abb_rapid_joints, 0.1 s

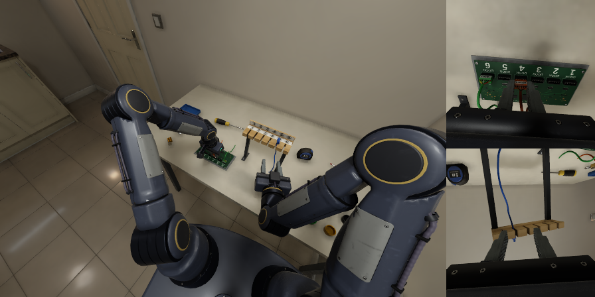R joints -33 45 7 142 32 -85 -21, 430 -12 215, 96 20 -18, -20 98 0, 44. L joints 24 41 19 102 -54 34 21, 508 265 43, 20 -4 -98, 18 98 -1, 20. Torso joints 525. Camera 45 30 733, 58 23 -78, 37 -93 0
T_ROB_R: MoveAbsJ [-33.3,44.9,7.3,142.4,31.6,-85.4,-20.9], vmax, fine, tool0;
T_ROB_R: g_MoveTo 44.0;
T_ROB_L: MoveAbsJ [24.3,41.4,19.2,102.4,-54.3,34.2,21.2], vmax, fine, tool0;
T_ROB_L: g_MoveTo 19.9;
Set_torso [524.8];

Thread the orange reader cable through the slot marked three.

T_ROB_R: MoveAbsJ [-33.2,45.1,7.3,142.3,31.4,-85.5,-20.8], vmax, fine, tool0;
T_ROB_L: MoveAbsJ [24.6,38.3,21.8,101.3,-49.4,39.3,19.9], vmax, fine, tool0;
T_ROB_L: g_MoveTo 0.0;
